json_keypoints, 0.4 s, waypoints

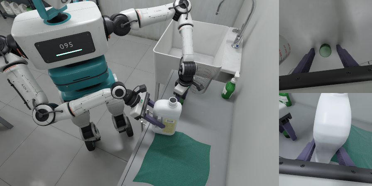R 425 306 111, 43 63 -64, 82 -57 0, 61. L 309 479 15, 0 0 -100, 50 -86 0, 75. Camera 752 91 783, -60 19 -78, 35 94 -4
{"right": {"points": [372.9, 229.9, 188.3, 391.5, 328.7, 111.3, 458.3, 282.9, 111.2]}, "left": {"points": [309.0, 479.1, 135.0, 333.0, 438.4, 15.0, 285.3, 520.2, 15.1]}}

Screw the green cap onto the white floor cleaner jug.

{"right": {"points": [372.2, 229.9, 188.5, 394.9, 325.8, 111.3, 453.9, 285.5, 111.6]}, "left": {"points": [309.1, 478.9, 135.2, 323.2, 455.5, 15.2, 295.7, 502.8, 15.2]}}
